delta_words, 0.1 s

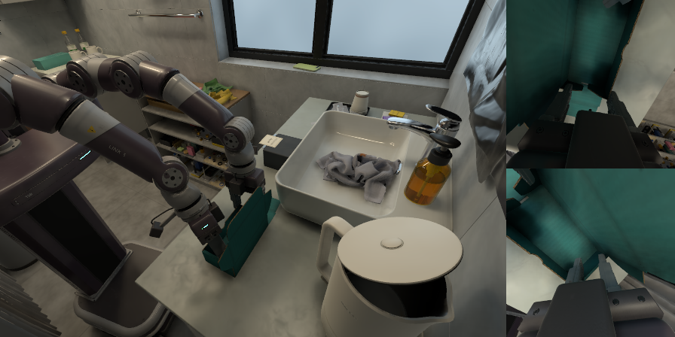R -110 501 300, 34 91 -23, 46 -37 -81, 30. L -49 508 440, 4 99 -11, -88 9 47, 67. Base. Camera 559, -5 64 76, 100 7 0

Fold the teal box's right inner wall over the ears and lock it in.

R left 3 up 11 tipaway 7 cw 17 tipright 2 close 3 L left 2 down 8 away 1 tipaway 1 tipleft 1 B500500500
